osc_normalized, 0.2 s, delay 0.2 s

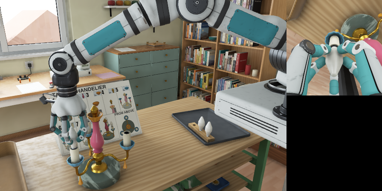R 385 621 234, 0 1 -100, -23 -97 0, 32, tips 0 -23 146, 22 -8 146, 14 20 147, -15 19 146, -23 -7 147. Base. Camera -332 748 628, 82 -46 -34, -49 -87 -1

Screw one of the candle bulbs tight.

[0.001, -0.002, -0.001, 0.003, -0.005, 0.053, 0.53, 0.000, -0.015, 0.004, 0.011, -0.007, 0.004, 0.007, 0.008, 0.000, -0.008, 0.019, -0.002, -0.007, 0.000, 0.002, 0.000, 0.000, 0.000]
